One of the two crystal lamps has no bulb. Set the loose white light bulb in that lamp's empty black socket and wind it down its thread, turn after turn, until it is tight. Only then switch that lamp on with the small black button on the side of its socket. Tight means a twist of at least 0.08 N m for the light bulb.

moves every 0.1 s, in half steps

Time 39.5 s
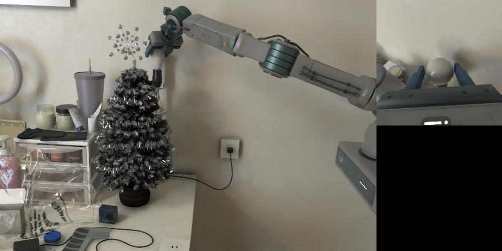C516 R472539617460557571587500549065e567530532

R499496497498440499500
R499498497499434502500
R497502496500432500500
R498502495500432500500
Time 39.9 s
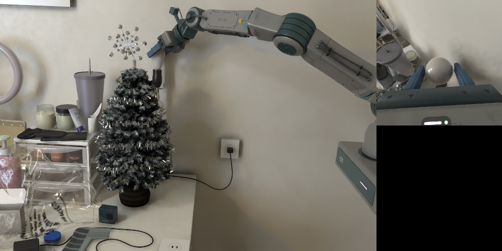C516 R472539616432558546556500583065e575512529

R498500495500434500500
R497498496500442500500
R497496496500458500500
R497496496500476500485
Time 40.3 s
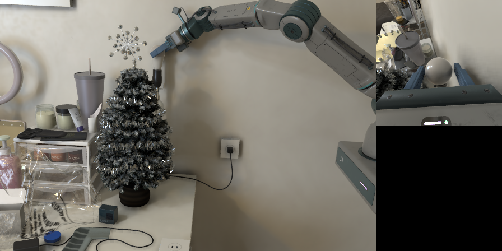C516 R471539616421557520525500597065e582503543

hold
hold
hold
R500502500500502500500
R502504501500516500500
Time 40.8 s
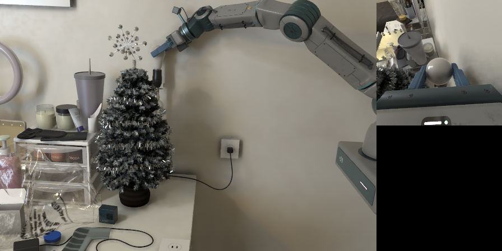C516 R471538616420557519523500597053e582503545

R501506503501534498500
R501508503501546498500
R503508504501554498500
R504508505500556500500
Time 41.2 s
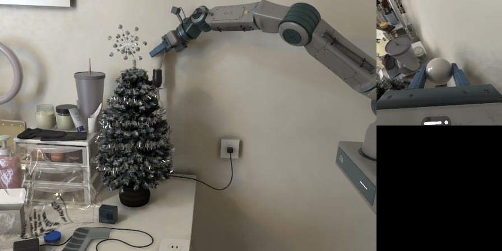C516 R472538616429557540549500587053e578507534

R503506504501558498500
R502506505501558498500
R502506505501558498500
R503504504500554500500
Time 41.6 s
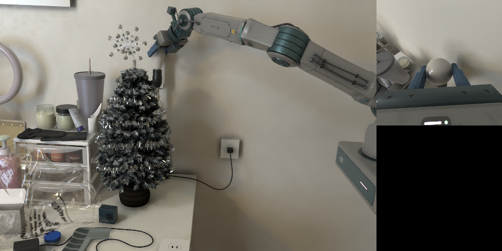C516 R472539617450557564579500561053e570522527

R504504502500548500500
R504506502501534498500
R502506501501518498512
hold
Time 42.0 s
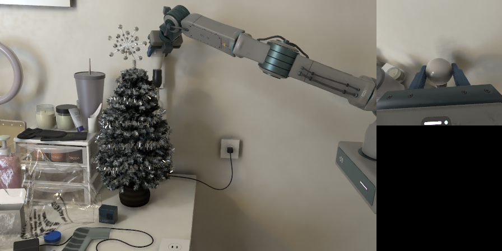C516 R473539617467557575591500541055e567531534

hold
hold
hold
hold
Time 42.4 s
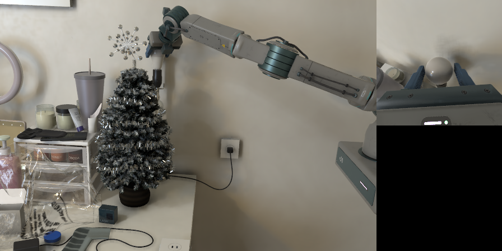C516 R473539617467557575592500540065e567531534

hold
R498494499499476502500
R496494498499454502500
R500494496500440500500
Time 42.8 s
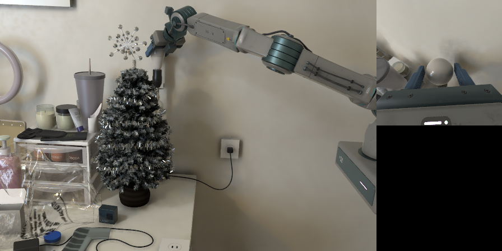C516 R472539617452558567582500558065e568526528

R498500495500434500500
R498504499500432500500
R498502495500432500500
R498498495500434500500
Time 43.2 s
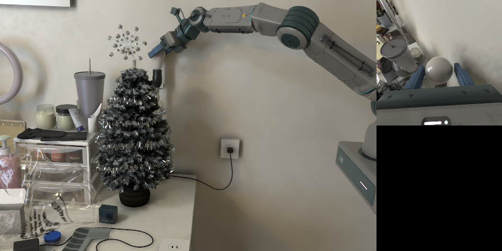C516 R472539616430558542552500586065e578508533

R497496494500440500500
R497496496500458500500
R499498497500478500485
R499500497500492500500
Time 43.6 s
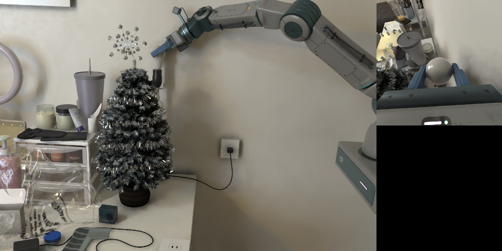C516 R471539616420557519523500597055e582503544

R501500498
hold
R500500500500502500500
R500504500500516500500
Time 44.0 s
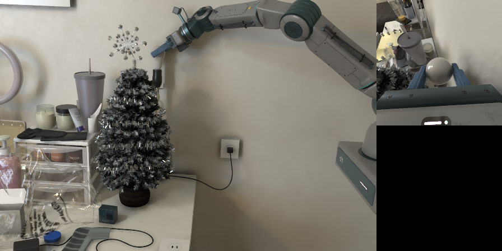C516 R471539616420557520524500597055e582503545

R501506503500532500500
R503508504501546498500
R502508505499554497500
R502506505499558497500
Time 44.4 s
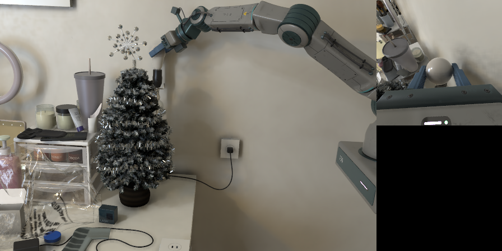C516 R472539616431557544554500584055e579507534

R503506504501558498500
R503504504501558498500
R503504504501556498500
R503504504501554498500
